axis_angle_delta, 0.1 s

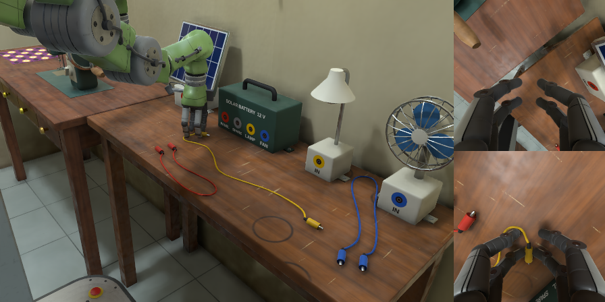R 489 32 16, -1 2 -100, 79 62 0, 29, tips 19 -22 147, 18 22 147, -18 12 147, -18 -14 147. L 447 355 135, 6 2 -100, 78 -63 3, 24, tips 18 20 147, 18 -20 147, -18 -20 147, -18 20 146. Base. Camera -147 -829 522, 59 66 -47, 76 -66 2

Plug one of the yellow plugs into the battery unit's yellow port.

right position: -0.1 -0.1 -0.3; rotation: 0.32 0.91 0.26 0.2; thumb: 0.0 0.0 0.0; index: 0.0 0.0 0.0; middle: 0.0 -0.7 -0.3; ring: 0.0 0.5 -0.1
left position: 0.0 0.0 0.0; gripper: 2.4; thumb: 0.0 0.0 0.0; index: 0.0 0.0 0.1; middle: 0.0 0.0 0.1; ring: 0.0 0.0 0.1
base: 0.0 0.0 0.0
